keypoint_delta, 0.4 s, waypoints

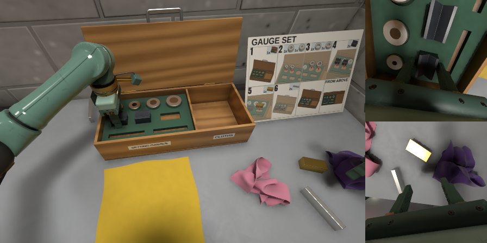R 445 405 192, 0 100 1, 86 0 52, 62. L -210 432 377, 0 100 -1, 15 -1 -99, 47. Base. Head 0 50. Camera 520, 0 77 64, 100 0 0

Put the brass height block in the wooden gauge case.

R500500500 L500491500501500495500501504 B500500500
